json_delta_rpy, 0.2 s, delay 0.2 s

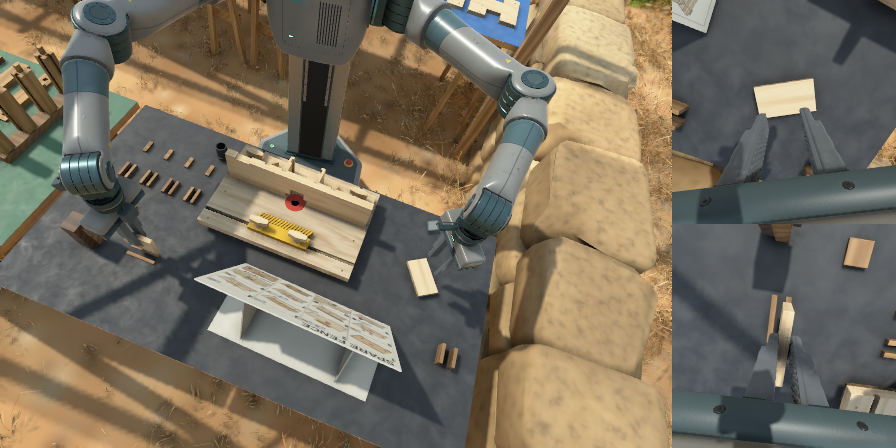R 795 -287 894, 1 0 -100, -98 18 -1, 14. L 705 454 930, -1 0 -100, -93 -38 1, 40. Base. Camera 1116 159 1748, -49 3 -87, -18 98 13

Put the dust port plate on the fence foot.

{"right": {"position": {"x": -33.4, "y": 40.9, "z": 15.8}, "grip": 0.00}}
